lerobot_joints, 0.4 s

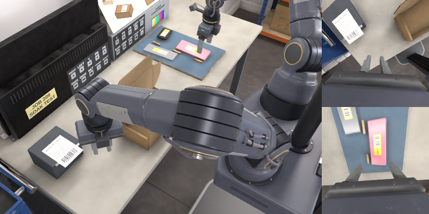R joints 37 35 29 104 130 -48 21, 457 -318 82, 6 1 -100, 1 -100 0, 80. L joints 63 25 52 105 137 -57 -31, 423 375 161, 10 -4 -99, -62 -78 -3, 26. Torso joints 582. Base. Camera 32 713 875, 35 -58 -74, -83 -55 3
{"right_j1.pos": 36.6, "right_j2.pos": 35.1, "right_j3.pos": 28.7, "right_j4.pos": 104.1, "right_j5.pos": 130.1, "right_j6.pos": -47.6, "right_j7.pos": 21.0, "right_grip.pos": 73, "left_j1.pos": 63.1, "left_j2.pos": 24.8, "left_j3.pos": 52.4, "left_j4.pos": 104.6, "left_j5.pos": 137.0, "left_j6.pos": -56.6, "left_j7.pos": -31.1, "left_grip.pos": 23, "t1.pos": 582.2, "forward.pos": 0.0, "left.pos": 0.0, "turn_left.pos": 0.0}

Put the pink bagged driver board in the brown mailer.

{"right_j1.pos": 36.8, "right_j2.pos": 34.5, "right_j3.pos": 28.8, "right_j4.pos": 104.9, "right_j5.pos": 130.1, "right_j6.pos": -47.2, "right_j7.pos": 21.2, "right_grip.pos": 73, "left_j1.pos": 63.9, "left_j2.pos": 24.2, "left_j3.pos": 52.7, "left_j4.pos": 105.3, "left_j5.pos": 137.4, "left_j6.pos": -56.2, "left_j7.pos": -31.5, "left_grip.pos": 23, "t1.pos": 582.1, "forward.pos": 51.2, "left.pos": -18.9, "turn_left.pos": -0.1}
